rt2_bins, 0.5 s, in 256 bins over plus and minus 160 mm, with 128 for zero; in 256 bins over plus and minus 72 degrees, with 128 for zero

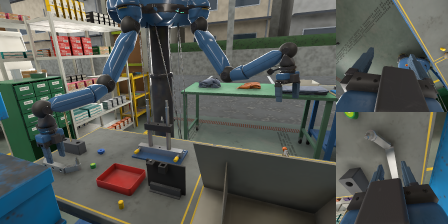R 405 -640 811, 0 0 -100, 77 -64 0, 48. L 566 460 991, 12 6 -99, 0 -100 -6, 94. Base. Camera 1229 -354 1231, -91 27 -31, 30 95 -4

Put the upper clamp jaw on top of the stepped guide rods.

0 127 128 97 128 128 128 125 128 128 128 128 128 128 0 128 128 128
